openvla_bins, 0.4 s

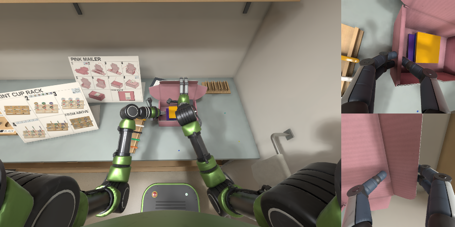R 66 -159 760, 1 -90 45, 0 -45 -90, 53, tips 0 -34 145, 12 36 147, -12 36 147. L -72 9 862, 23 10 97, 97 -14 -21, 5, tips 0 11 144, 12 -10 145, -12 -13 145. Base. Head 0 58. Camera 800, 0 -53 -85

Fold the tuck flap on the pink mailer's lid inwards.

128 145 141 181 128 128 107 128 127 129 128 127 128 128 127 128 128 128 128 128 128 128 0 128 128 128 128 128 128 128 128 128 128 128 128 128 128
